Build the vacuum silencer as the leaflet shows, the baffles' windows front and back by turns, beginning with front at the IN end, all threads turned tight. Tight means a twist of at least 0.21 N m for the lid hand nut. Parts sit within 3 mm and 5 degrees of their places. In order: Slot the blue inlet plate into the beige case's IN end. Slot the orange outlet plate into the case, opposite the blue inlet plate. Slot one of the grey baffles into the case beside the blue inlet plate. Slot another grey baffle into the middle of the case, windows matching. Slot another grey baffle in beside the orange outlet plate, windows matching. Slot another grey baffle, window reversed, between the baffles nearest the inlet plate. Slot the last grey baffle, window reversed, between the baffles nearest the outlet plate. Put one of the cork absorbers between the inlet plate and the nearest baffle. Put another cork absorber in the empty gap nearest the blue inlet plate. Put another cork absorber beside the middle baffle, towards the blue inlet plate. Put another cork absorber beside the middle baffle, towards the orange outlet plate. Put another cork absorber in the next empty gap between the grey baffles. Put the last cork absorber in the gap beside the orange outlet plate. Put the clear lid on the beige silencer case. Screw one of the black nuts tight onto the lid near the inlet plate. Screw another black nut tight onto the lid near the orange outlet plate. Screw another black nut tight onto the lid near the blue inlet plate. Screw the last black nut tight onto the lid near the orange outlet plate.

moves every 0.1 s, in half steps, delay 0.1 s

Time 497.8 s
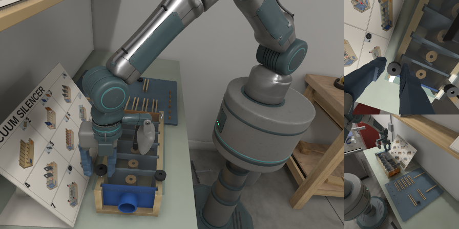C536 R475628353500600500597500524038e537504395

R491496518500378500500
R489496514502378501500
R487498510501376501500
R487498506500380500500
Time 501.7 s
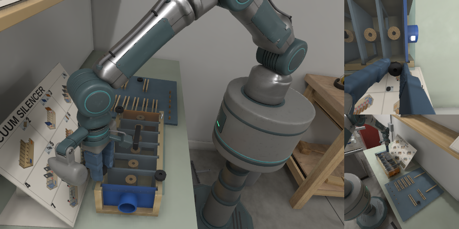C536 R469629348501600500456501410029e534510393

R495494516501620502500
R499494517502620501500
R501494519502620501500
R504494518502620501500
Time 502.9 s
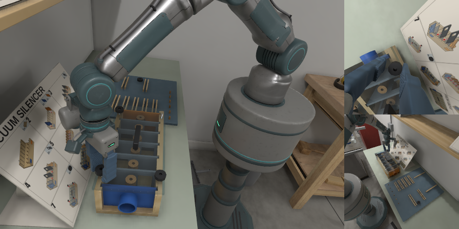C536 R468628354500600500426500567038e533508396

R496498501500466500500
R495498497500430500500
R495496489500398500500
R497496486500380500500
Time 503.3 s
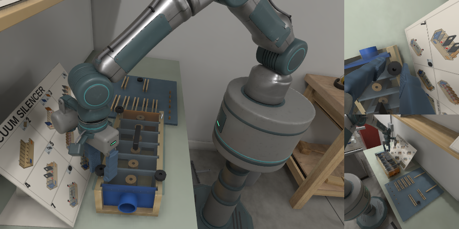C536 R467628354500600500411500546038e533509396

R502496485500378500500
R507498484500378502500
R511496484500376502500
R514496487500376500500
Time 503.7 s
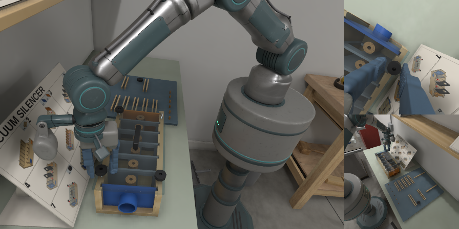C536 R467628350500600500408500462038e533510394

R516496492500378500500
R519498494500378500500
R521498497500378500500
R521496502500378500500
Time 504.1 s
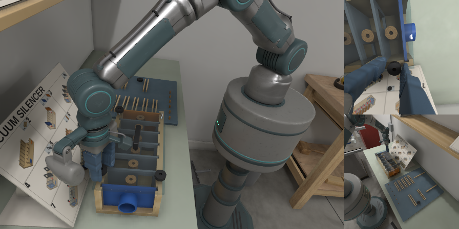C536 R469628347500600500471500404038e534510392

R520496507500378500500
R519496509500378500500
R516498513502376501500
R513496516500376500500
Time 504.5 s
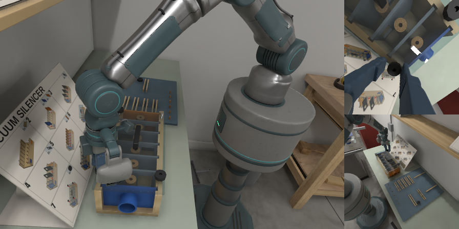C536 R473628348500600500556500417038e536507393

R511496517501378499500
R507496519502378499500
R504498520502378499500
R500496520500378500500
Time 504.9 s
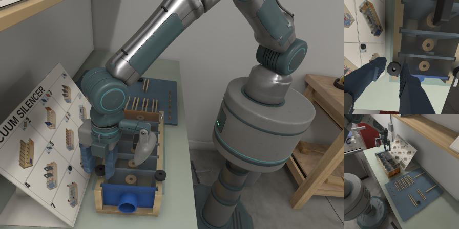C536 R475628351500600500600500491038e537505394

R495496520500378500500
R491498518500378500500
R489498514502378501500
R487498510501376501500
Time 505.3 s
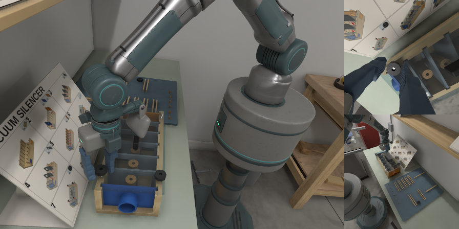C536 R474628355500600500571500571038e536504396

R487496506501380502500
R487496500500402500500
R491496495500428500485
R498498496500462500500
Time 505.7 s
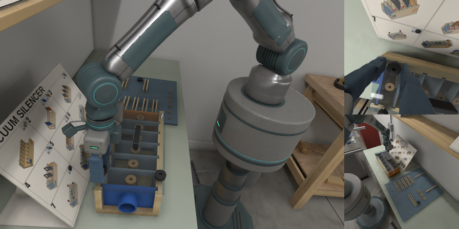C536 R471628356500600500496500600038e534506396

R502496498500486502500
hold
hold
hold
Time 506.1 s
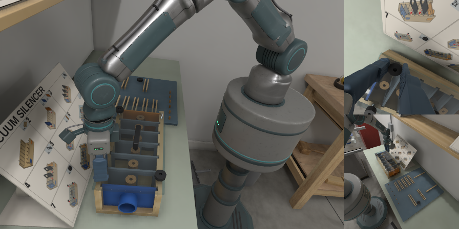C536 R470628355500600500479500598030e534506396

R506496501500528500490
R510496502498558500500
R514496500498588500500
R516496498498606500500
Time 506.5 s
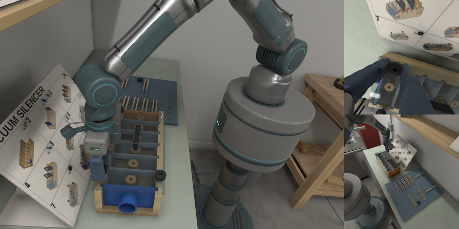C536 R471628355500600500505500600029e535506396

R516496496498618500500
R514496493497620499500
R512496490497620499500
R509496489497620500500
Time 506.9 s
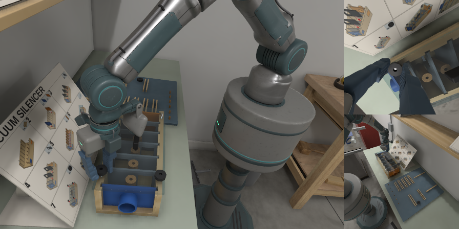C536 R473628354500600501578500562029e536505395

R506496487497620501500
R502496488498618499500
R500496488498618500500
R497496488496620502500
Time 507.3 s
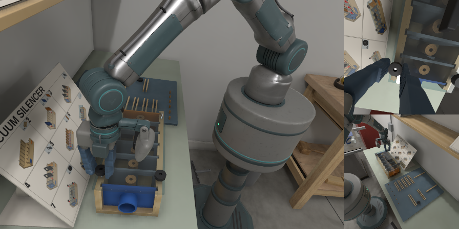C536 R474628351500600501598500482029e536506394

R495496489496620501500
R492496493498620501500
R490496495498620501500
R488496499499620502500
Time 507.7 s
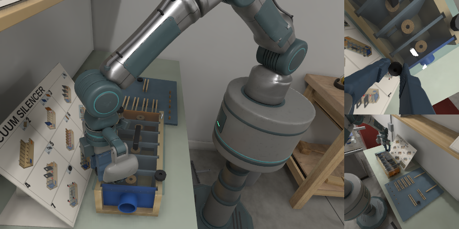C536 R473629348501600501550500413029e536507393

R488494501499620502500
R489494506500620502500
R488494508500620502500
R490494510500620502500
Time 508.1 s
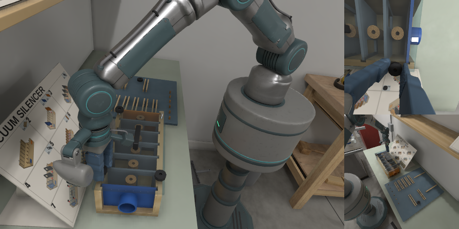C536 R470629348501600500467501406029e534509393

R493494514499620503500
R495494516500620503500
R497494519500620500500
R501494519500620500500
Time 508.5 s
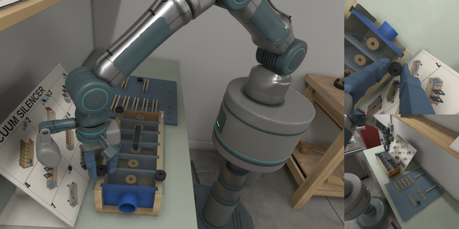C536 R467629350500600500407500464029e533510394

R505494518500620500500
R507494518500616500500
R509494515500598500500
R509494512502574499510
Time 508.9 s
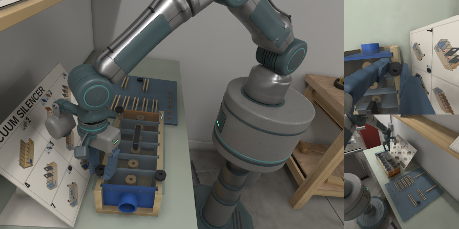C536 R467629353500600499411500546029e533508395

R507494508502540499509
R505494504500514500500
hold
R504496502500496500500
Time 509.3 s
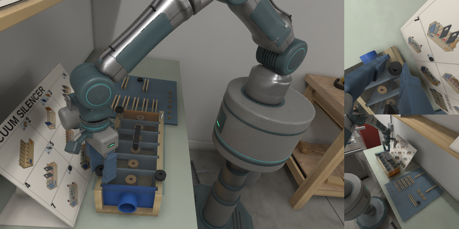C536 R468628354500600500426500567038e533508396

R500498503501484499500
R496498501500466500500
R493498495500430500500
R495496489500398500500
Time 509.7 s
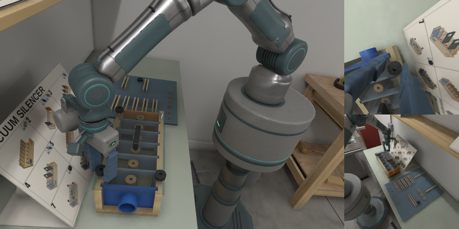C536 R467628354500600500415500553038e533508396

R499496485500380500500
R504496484500378500500
R507496484500378502500
R511498486500378502500
